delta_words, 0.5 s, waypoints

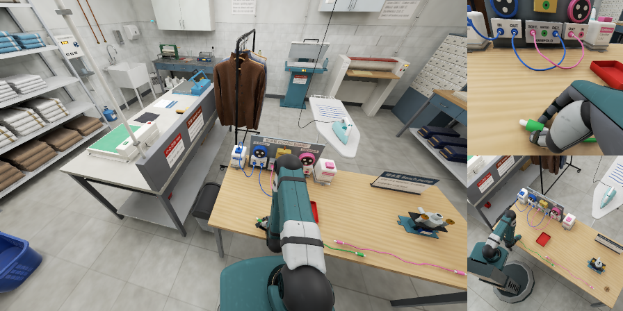R 165 911 397, -43 82 38, 71 5 71, 6, tips 16 31 125, 16 58 125, 7 44 67. Base. Camera 1726, 0 69 72, 100 0 0

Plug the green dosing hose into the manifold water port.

R right 6 down 4 away 19 tipaway 16 cw 10 tipleft 11 close 6t501507499i500499500m500500501 B500500500
